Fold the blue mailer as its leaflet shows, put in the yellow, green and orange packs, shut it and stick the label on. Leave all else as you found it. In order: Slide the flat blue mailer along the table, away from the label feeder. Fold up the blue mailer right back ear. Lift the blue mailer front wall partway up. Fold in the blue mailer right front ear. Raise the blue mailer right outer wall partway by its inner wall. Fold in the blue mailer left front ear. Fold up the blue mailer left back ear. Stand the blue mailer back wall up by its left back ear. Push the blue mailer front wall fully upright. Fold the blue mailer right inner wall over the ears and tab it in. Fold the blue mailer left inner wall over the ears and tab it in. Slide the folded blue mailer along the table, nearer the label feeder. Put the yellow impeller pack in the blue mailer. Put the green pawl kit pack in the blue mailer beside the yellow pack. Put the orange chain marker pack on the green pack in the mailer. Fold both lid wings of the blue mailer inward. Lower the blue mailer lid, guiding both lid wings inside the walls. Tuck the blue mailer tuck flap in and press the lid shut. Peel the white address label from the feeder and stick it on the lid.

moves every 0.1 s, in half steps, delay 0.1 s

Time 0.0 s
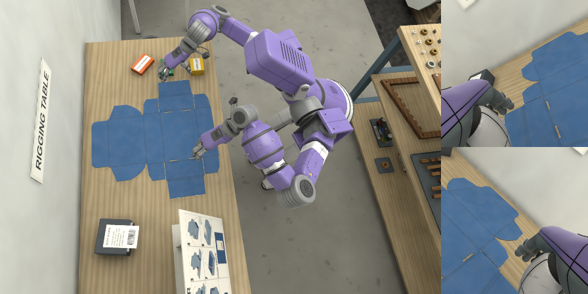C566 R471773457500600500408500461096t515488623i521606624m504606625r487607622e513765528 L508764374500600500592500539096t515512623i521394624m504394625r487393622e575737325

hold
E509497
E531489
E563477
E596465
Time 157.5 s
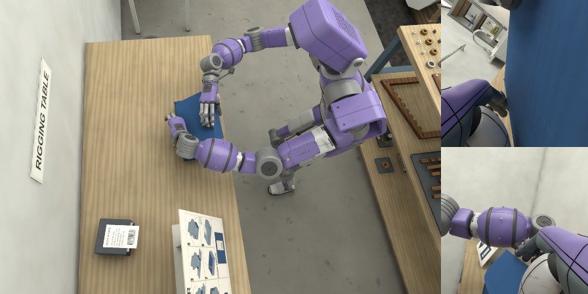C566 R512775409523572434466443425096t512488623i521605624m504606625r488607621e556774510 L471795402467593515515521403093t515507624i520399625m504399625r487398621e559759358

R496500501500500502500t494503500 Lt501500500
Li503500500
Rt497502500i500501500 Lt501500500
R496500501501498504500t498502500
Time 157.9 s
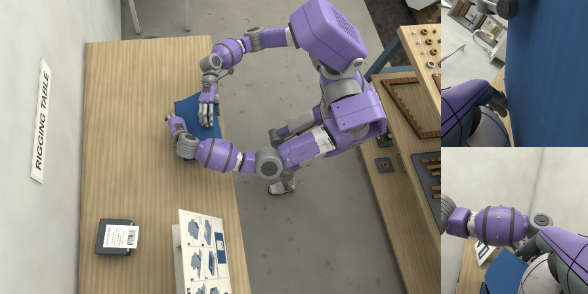C566 R511775409522572434466442426096t511489623i521606624m504606625r488607621e556774510 L471795402467593515515521403093t515507624i521400625m504399625r487398621e559759358

R489500502507496516500
R483500503514496527500t497501500 Li502499500
R481502503515494531500t497501500e481476503
R483502503515494529500t497500500i500498501e481476503 Lt499500500
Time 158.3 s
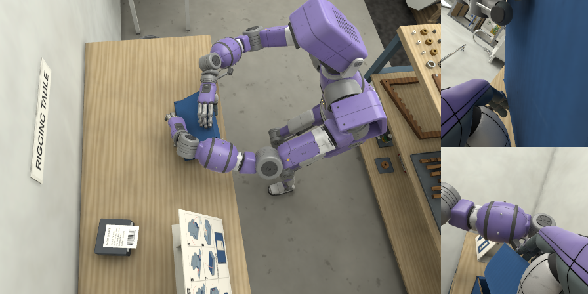C566 R508776409510580441479444420096t515489623i521609623m504606625r488607621e554771510 L471795402467593515516521403093t516507624i521398625m504399625r487398621e559759358

R490504500518496527500t496500499i500497501
R497506495520496526500i500495502
R503510492524496525500t495501499
R506514489528498523500i500495502
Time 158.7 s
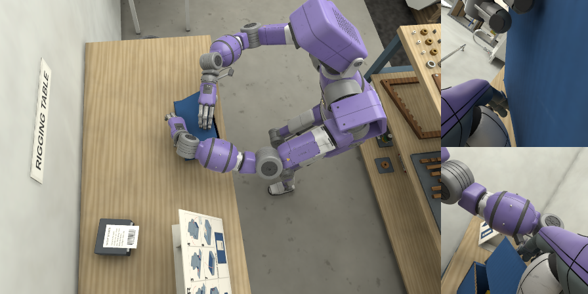C566 R507777409498588452488452413096t516487622i521607624m504606625r488607621e551768510 L471795402467593515516521403093t515507624i521399625m504399625r487398621e559759358

R506514489531500522500t494504500
R506512489529500519500t493505500
R503508492520500514500t493505501 Li502501501
R498504498t492504500
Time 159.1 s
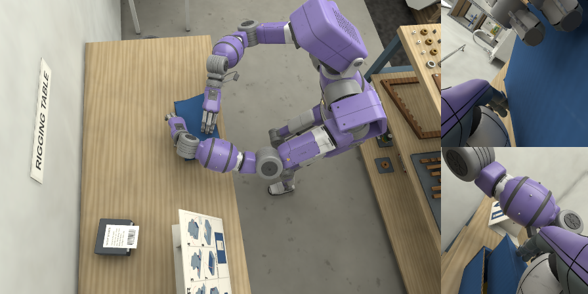C566 R508779407486594468493466406096t516489623i520606624m504606625r488607621e547764508 L471794402467593515515521403093t515507624i521399625m504399625r487398621e559759358

Rt493504500
Ri501497501 Li501502501
hold
Rt492503500 Li501502501
hold
Rt493503500
Ri501496502
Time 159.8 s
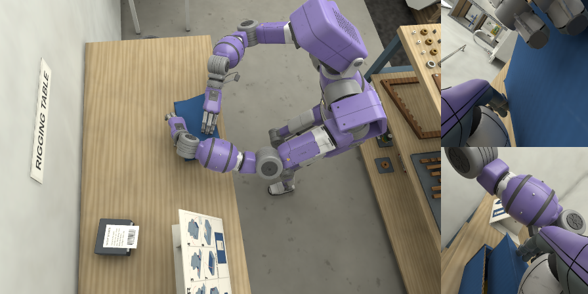C566 R508779408485594468493467406096t516491623i521606624m504606625r488607621e547764508 L471794402467593515515521404093t515507624i521400626m504399625r487398621e559759358

hold
Ri502496502 Li502500500
hold
Rt494502500 Li502499499
hold
